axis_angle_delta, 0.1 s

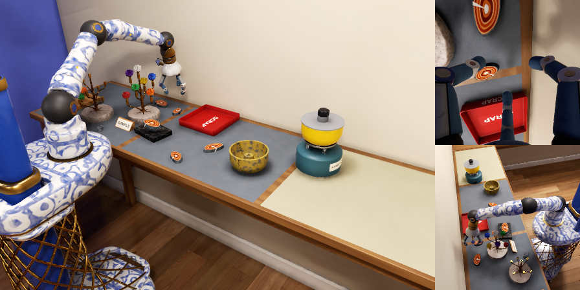R 688 -13 952, 22 4 -97, 73 -67 13, 72, tips 0 -44 147, 38 22 147, -38 22 147. Base. Camera -694 -1073 1631, 74 45 -50, 50 -86 -3

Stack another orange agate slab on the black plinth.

position: 0.9 4.4 -0.9; rotation: -0.18 0.41 0.89 11.2; gripper: 7.2; thumb: 0.0 0.0 0.0; index: 0.0 0.0 0.0; middle: 0.0 0.0 0.0
base: 0.0 0.0 0.0
